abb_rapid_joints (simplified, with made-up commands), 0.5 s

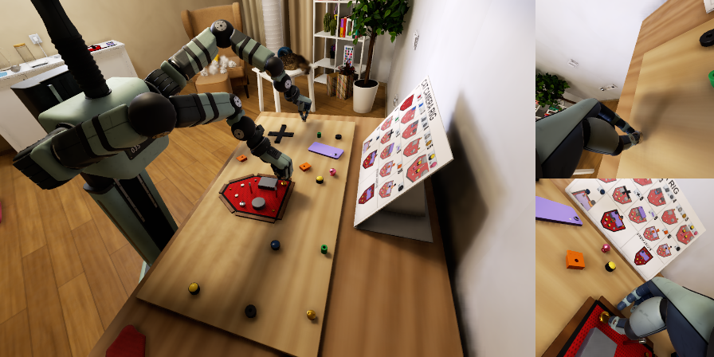R joints 111 -15 64 76 68 12 8, 537 97 58, 4 2 -100, 100 -9 3, 6, tips 13 26 104, 13 52 105, 5 37 61, -8 34 55. L joints 134 52 17 92 50 12 -7, 510 511 44, -1 0 -100, -62 -79 1, 0, tips 12 -32 105, 14 -44 105, 6 -38 53, -8 -36 48. Torso joints 654. Base. Camera 743 -467 590, -32 68 -66, 94 33 -11
T_ROB_R: MoveAbsJ [110.6,-15.1,63.9,75.9,67.5,12.3,7.9], v10, fine, tool0;
T_ROB_R: g_MoveTo 6.2;
T_ROB_R: Set_thumb [12.8,25.9,104.2];
T_ROB_R: Set_index [13.3,52.3,105.1];
T_ROB_R: Set_middle [5.2,37.0,61.0];
T_ROB_R: Set_ring [-8.1,33.6,55.5];
T_ROB_L: MoveAbsJ [134.2,52.1,17.2,91.9,49.8,12.3,-7.0], v10, fine, tool0;
T_ROB_L: g_MoveTo 0.0;
T_ROB_L: Set_thumb [12.1,-32.2,104.5];
T_ROB_L: Set_index [13.8,-44.2,105.5];
T_ROB_L: Set_middle [5.6,-37.9,53.5];
T_ROB_L: Set_ring [-8.2,-35.7,47.6];
Set_torso [653.6];
Set_base [0.0,0.0,0.0];

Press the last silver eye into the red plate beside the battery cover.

T_ROB_R: MoveAbsJ [116.5,6.0,62.7,88.8,63.5,11.7,-1.7], v300, fine, tool0;
T_ROB_R: g_MoveTo 5.3;
T_ROB_R: Set_thumb [12.8,26.0,104.2];
T_ROB_R: Set_index [13.1,51.9,105.1];
T_ROB_R: Set_middle [5.2,37.1,61.5];
T_ROB_R: Set_ring [-8.1,33.6,55.6];
T_ROB_L: MoveAbsJ [141.5,48.9,21.8,113.8,56.1,18.5,0.4], v300, fine, tool0;
T_ROB_L: Set_thumb [13.3,-40.6,101.4];
T_ROB_L: Set_index [15.4,-35.9,102.1];
T_ROB_L: Set_middle [5.6,-37.9,53.4];
